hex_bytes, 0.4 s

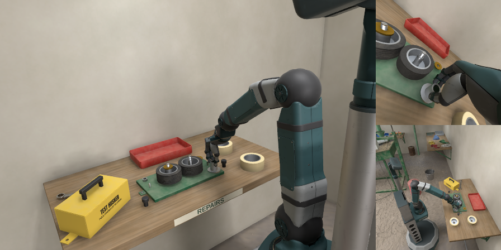R 67 526 1015, 0 100 0, -36 0 93, 23, tips 15 28 124, 24 65 125, 7 66 126. Base. Camera 1434, -2 34 94, 100 7 0

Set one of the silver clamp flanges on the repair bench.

809806813800800800EC37F47D28177FE81080480481880C800800800
